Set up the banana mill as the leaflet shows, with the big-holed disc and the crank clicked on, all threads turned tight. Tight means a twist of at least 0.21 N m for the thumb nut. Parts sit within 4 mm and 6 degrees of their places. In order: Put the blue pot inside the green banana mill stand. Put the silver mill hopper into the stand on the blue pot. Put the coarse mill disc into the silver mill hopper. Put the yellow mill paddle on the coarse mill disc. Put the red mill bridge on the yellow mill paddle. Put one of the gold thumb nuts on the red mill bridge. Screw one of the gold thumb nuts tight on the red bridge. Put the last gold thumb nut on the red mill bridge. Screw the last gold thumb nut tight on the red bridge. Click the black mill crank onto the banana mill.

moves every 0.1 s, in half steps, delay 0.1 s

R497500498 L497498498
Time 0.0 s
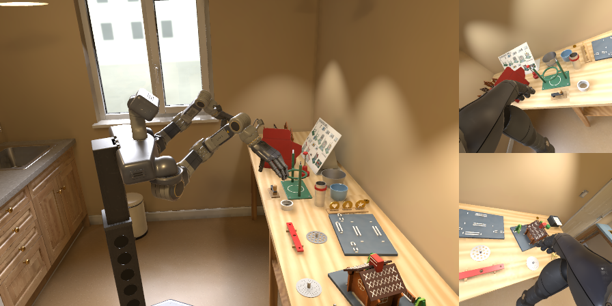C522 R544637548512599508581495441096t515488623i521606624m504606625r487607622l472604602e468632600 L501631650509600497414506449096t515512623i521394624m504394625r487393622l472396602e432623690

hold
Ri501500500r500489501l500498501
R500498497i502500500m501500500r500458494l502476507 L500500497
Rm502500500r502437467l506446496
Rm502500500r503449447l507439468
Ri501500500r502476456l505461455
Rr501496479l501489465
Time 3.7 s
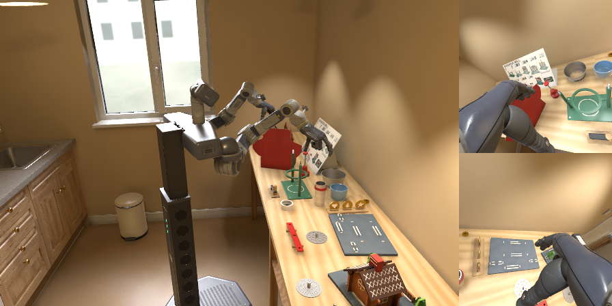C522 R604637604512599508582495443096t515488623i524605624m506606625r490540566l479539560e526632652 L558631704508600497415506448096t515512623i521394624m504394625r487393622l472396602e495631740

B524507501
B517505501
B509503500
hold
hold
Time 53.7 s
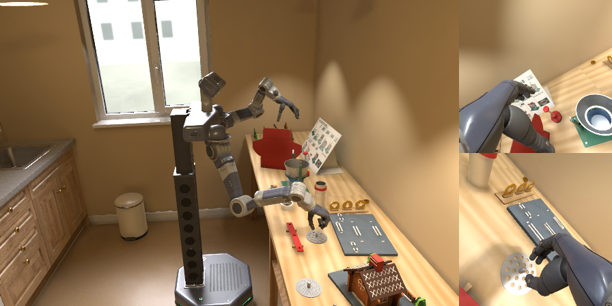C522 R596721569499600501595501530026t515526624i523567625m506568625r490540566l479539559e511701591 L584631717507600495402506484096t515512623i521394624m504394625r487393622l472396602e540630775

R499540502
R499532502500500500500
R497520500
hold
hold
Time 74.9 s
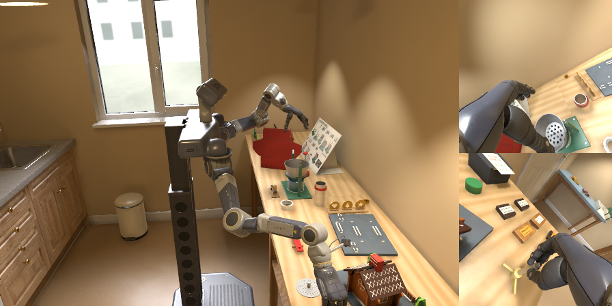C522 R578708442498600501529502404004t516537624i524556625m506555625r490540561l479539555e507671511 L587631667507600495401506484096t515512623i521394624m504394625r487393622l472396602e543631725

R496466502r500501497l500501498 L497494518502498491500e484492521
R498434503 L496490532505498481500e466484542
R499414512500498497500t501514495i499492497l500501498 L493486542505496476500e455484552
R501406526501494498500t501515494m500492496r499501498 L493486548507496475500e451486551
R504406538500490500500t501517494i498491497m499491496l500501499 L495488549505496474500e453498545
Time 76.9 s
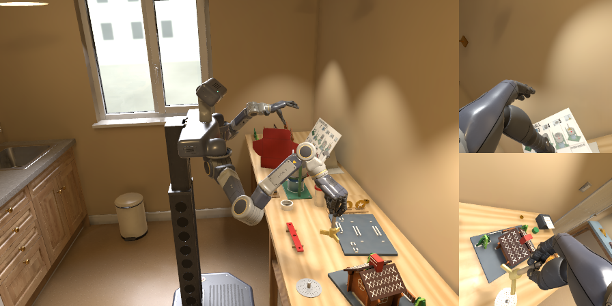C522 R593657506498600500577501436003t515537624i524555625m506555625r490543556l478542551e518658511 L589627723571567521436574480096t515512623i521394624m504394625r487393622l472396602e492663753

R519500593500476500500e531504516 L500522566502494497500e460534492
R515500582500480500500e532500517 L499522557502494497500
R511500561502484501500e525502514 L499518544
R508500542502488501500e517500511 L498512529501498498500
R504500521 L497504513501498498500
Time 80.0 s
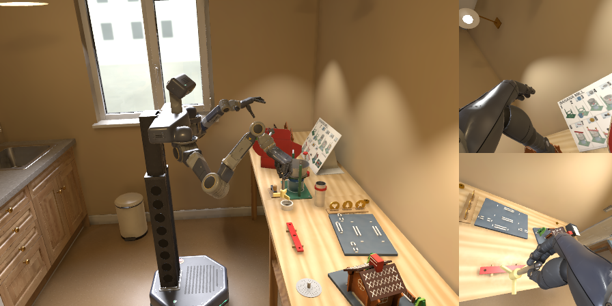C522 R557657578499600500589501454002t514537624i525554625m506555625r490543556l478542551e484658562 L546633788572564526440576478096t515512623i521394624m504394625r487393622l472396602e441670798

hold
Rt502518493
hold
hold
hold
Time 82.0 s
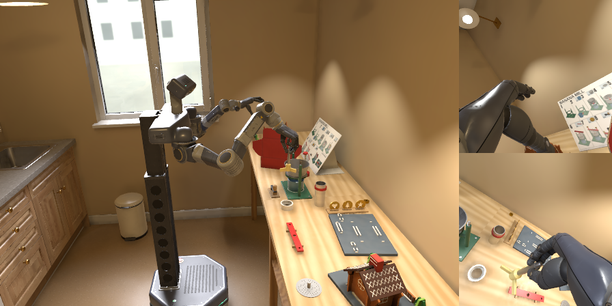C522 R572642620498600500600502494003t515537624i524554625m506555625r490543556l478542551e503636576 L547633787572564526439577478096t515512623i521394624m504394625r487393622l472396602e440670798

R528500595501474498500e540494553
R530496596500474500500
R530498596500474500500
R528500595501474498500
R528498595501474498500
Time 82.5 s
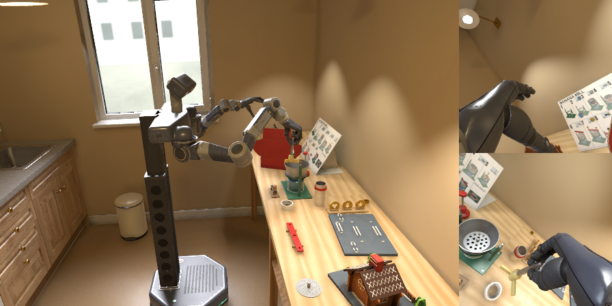C522 R581643647498600499598502519003t515537624i523555625m506555625r490543556l478542551e513633593 L546633787572564526439576478096t515512623i521394624m504394625r487393622l472396602e440670798

R528496595501474498500
R528498595500474497500
R528504592500474497500
R527514589500474500500
R525536582500476500500
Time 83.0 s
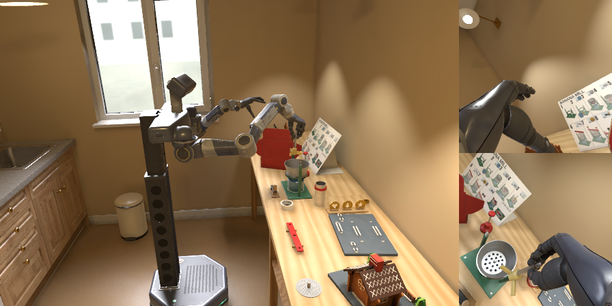C522 R590644673498600498590502543003t515537624i523555625m506555625r490543556l478542551e519631615 L546633787572564526439576478096t515512623i521394624m504394625r487393622l472396602e440670798

R520556569501480498500
R513570545501488498500
R507574523501492498500
R501572508
R498566499e500538487
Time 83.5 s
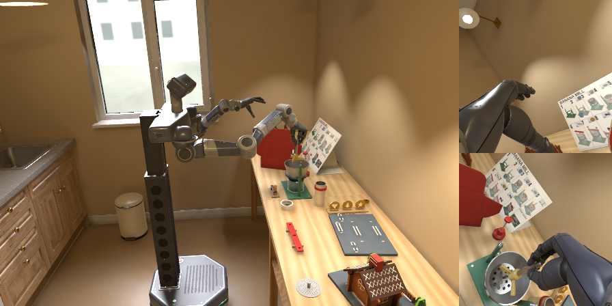C522 R594661685499600498584502554003t515537624i523555625m506555625r490543556l478542551e520638623 L547633787572565526439576478096t515512623i521394624m504394625r487393622l472396602e440670798

R497554498
R497540498
R497520498
hold
R497496498t502518493i498489495
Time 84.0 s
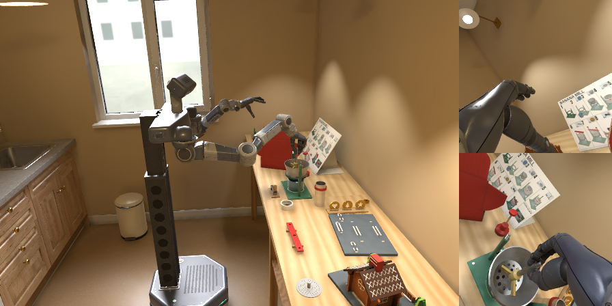C522 R594673685499600498584502554003t515537624i523555625m506555625r490543556l478542551e520646620 L546633787572564526439576478096t515512623i521394624m504394625r487393622l472396602e440670798

hold
hold
hold
R498496496
R496496495
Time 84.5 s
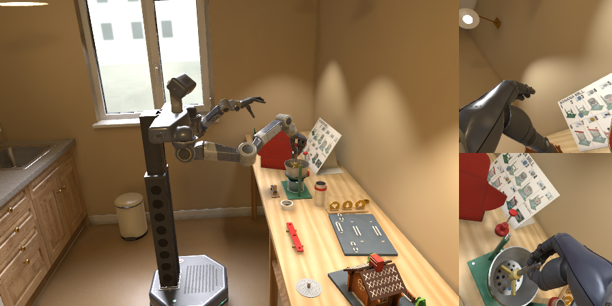C522 R594672685499600498584502554003t515537624i524554625m506555625r490543556l478542551e520646620 L546633787572564526439576478096t515512623i521394624m504394625r487393622l472396602e440670798

hold
hold
hold
R497498498501500498500
R497498498501500496500
R497500498500500493500
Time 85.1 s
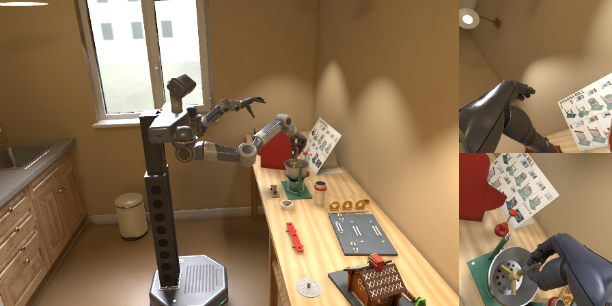C522 R594672685500600499584500553002t515537624i524554625m506555625r490543556l478542551e520647619 L546633787572564526439576478096t515512623i521394624m504394625r487393622l472396602e440670798

R496500499502500491500
R496502499502500494500
R497504498501500496500
R498506499
R498508499
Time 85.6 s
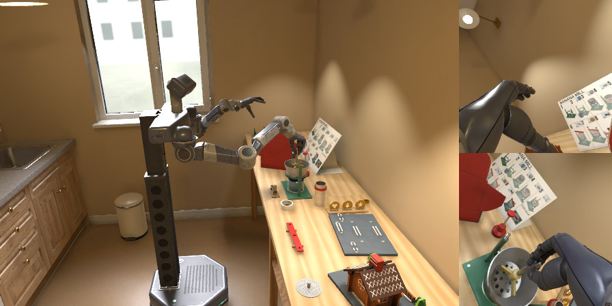C522 R594673685505600499584496554002t515537624i524554625m506555625r490543556l478542551e519649617 L546633787572564526439576478096t515512623i521394624m504394625r487393622l472396602e440670798

R497510498
R497510498
R497508498
R497508498
R497508498
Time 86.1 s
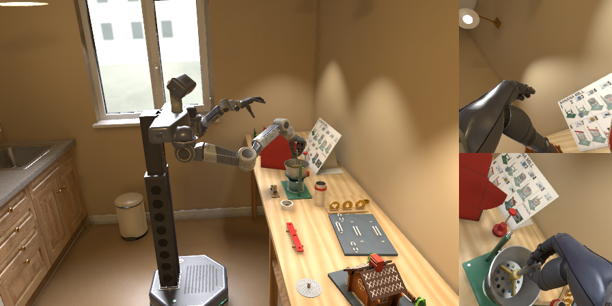C522 R594677685505600499584496554002t515537624i524554625m506555625r490543556l478542551e519651616 L546633787572564526439576478096t515512623i521394624m504394625r487393622l472396602e440670798

R497508498
R497508498
R497510498
R498510499
R498508499
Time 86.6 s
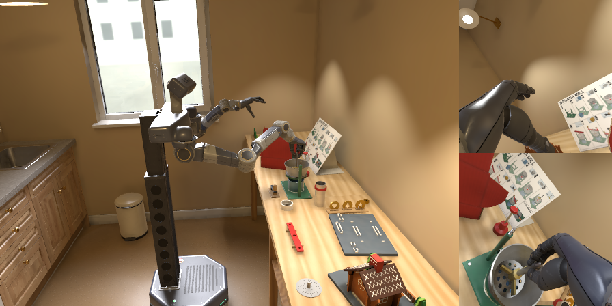C522 R594680685505600499584496554002t515537624i524554625m506555625r490543556l478542551e519653616 L546633787572564526439576478096t515512623i521394624m504394625r487393622l472396602e440670798

R497508498
R497508498
R497508498
R497508498
R497506498t503517494i497488495
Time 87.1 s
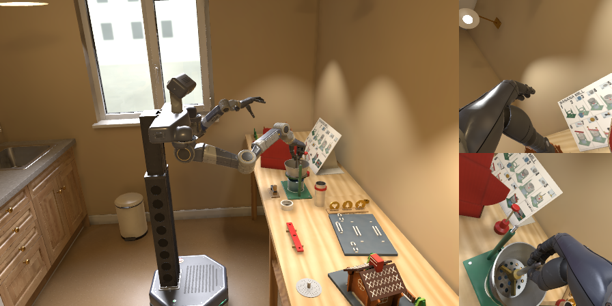C522 R594683685505600499584496554002t515537624i524554625m506555625r490543556l478542551e518655616 L546633787572564526439576478096t515512623i521394624m504394625r487393622l472396602e440670798

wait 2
Rt501509497i498494498m500495498
Rt500501500i500501500m500500501
R498500496t500499500i500502500m500502500
Rt500498500i500503500m500503500
R500500497t500496500i500503500m500504500
Rt500492500i500508500m500510500r500499502l500499501
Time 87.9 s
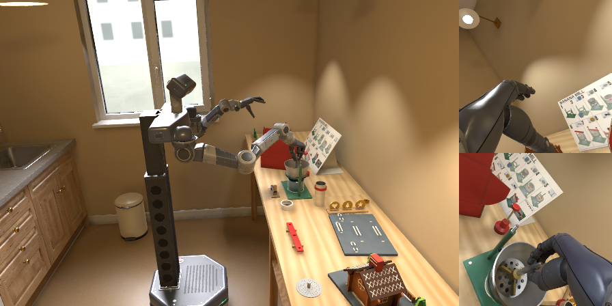C522 R593683685505600499584496554008t515535624i524557625m506557626r490543556l478542551e518655616 L546633787572564526439576478096t515512623i521394624m504394625r487393622l472396602e440670798

Rt500489500i501513500m500512500r500498506l501497503
Rt500493500i500510500r500499505l501498505
Rt500496500i499505500m501504500r500499503l500499503
R497494498t500498500i499502500m501502499r500500502l500500502
R497474498t500493500i499506500m500506499r500500502l500500502e504480501
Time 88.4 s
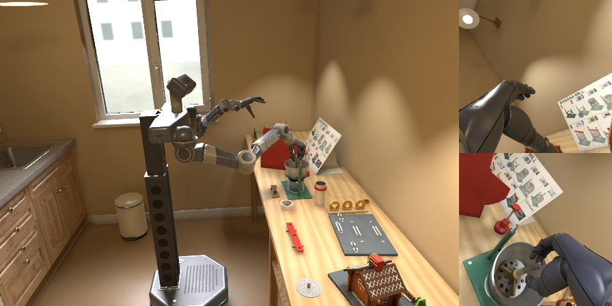C522 R594683685505600499584496554029t515525624i524569625m506570626r490541561l479539555e518655616 L546633787572564526439576478096t515512623i521394624m504394625r487393622l472396602e440670798

R497454498m500506500r500500502
R497444498r500500502
R493444492501500498500r500500502l500500502
R479454474503504490500r500500502
R461470452506506482500r500500502
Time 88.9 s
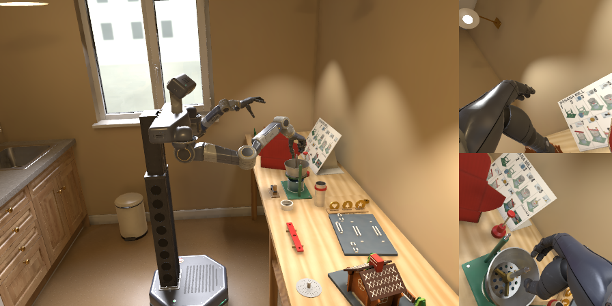C522 R593671685507600500584494553042t514518624i523575625m506575625r490541564l478539558e519649613 L546633788572564526439576478096t515512623i521394624m504394625r487393622l472396602e440670798

R444498432507508475500l501500501e468546400
R435520420508510470500l501500501e452562392
R431530419508510470500
R431532422508510470500
R431534422509510469500
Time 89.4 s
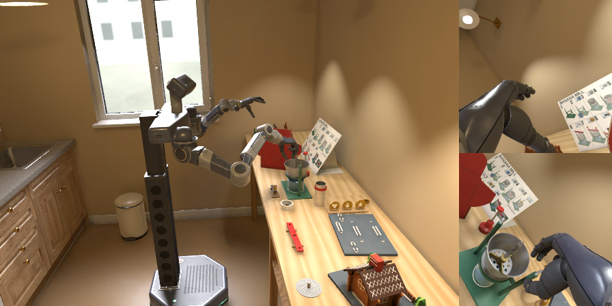C522 R578673666533594504584469545042t514518624i523575625m506575625r490541566l479539559e504667586 L546633787572564526439576478096t515512623i521394624m504394625r487393622l472396602e440670798

R431534422509510469500
R432534420506510469500e371594451
R435532420506510469500e353590468
R443530416508510476500e349576483
R453526411507510485500e359550490
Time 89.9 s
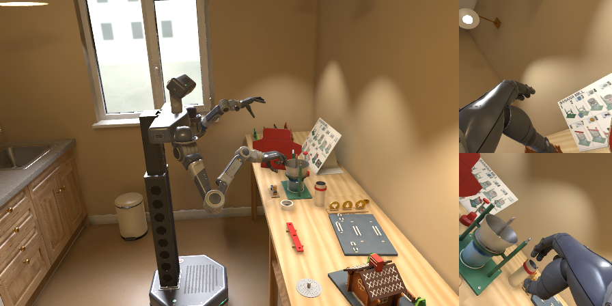C522 R563680647557582507575444535042t514518624i523575625m506575625r490541566l479539559e475688575 L546633787572564526439576478096t515512623i521394624m504394625r487393622l472396602e440670798

R470520404505510496500e392510480
R488514400504512508500e432472460
R506508396503510520500e473436439
R519506396502510530500e502414431
R525506398503510532500
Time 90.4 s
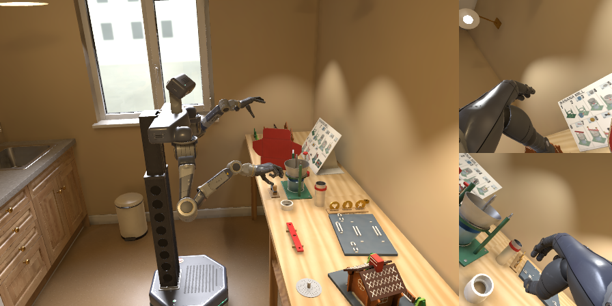C522 R558685618556583505580445523042t515518624i523575625m506575625r490541566l479539559e451683563 L546633787572564526439576478096t515512623i521394624m504394625r487393622l472396602e441670798

R527512402502508534500
R526524407503508532500
R524538413501510531500
R522552419500510530500
R521558423498508526500e525476494
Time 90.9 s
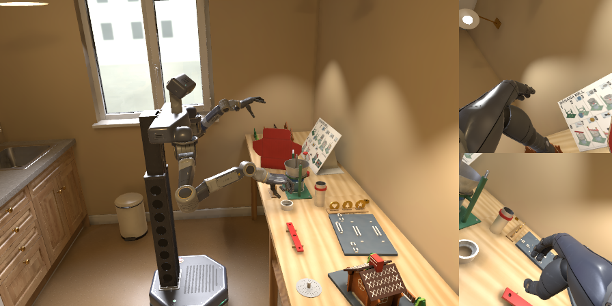C522 R564693592528596503595472515042t515518624i523575625m506575625r490541566l479539559e456667555 L546633787572564526439576478096t515512623i521394624m504394625r487393622l472396602e440670798

R519558429497506523500e527482498
R516554437500506520500e529490502
R512544449499506517500
R510536460499506514500
R510530465499504512500
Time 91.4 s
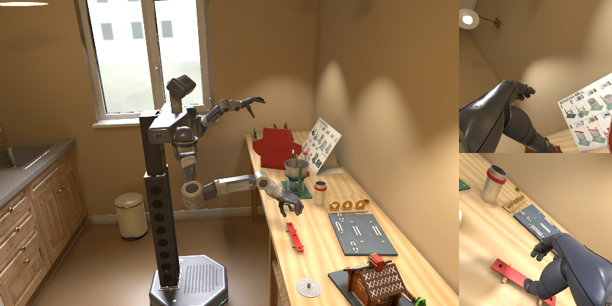C522 R568707576510600501599490510042t515518624i523575625m506575625r490541566l479539559e461664555 L547633787572564526439576478096t515512623i521394624m504394625r487393622l472396602e441670798

R508528466499504512500
R508526470500504510500
R507522475500502507500
R503512487499502504500
R498502496
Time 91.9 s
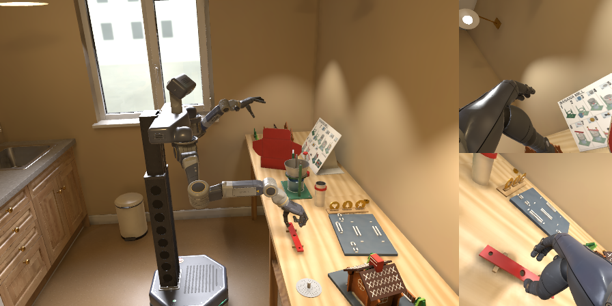C522 R570715567499600501600501507042t515518624i523575625m506575625r490541566l479539559e468664557 L547633787572564526439576478096t515512623i521394624m504394625r487393622l472396602e440670798

hold
hold
hold
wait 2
R500500503
hold
